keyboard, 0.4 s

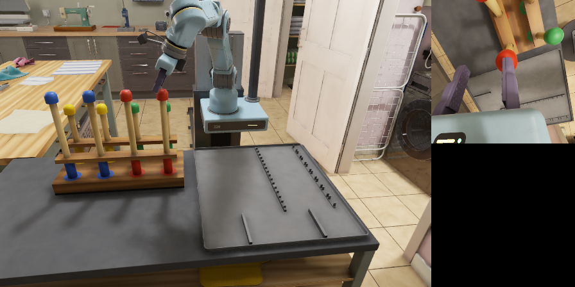R -155 258 811, -43 90 2, 5 0 100, 47. Base. Camera 1478, 1 49 87, 100 -1 0

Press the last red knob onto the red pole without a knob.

> d1 r5 w2
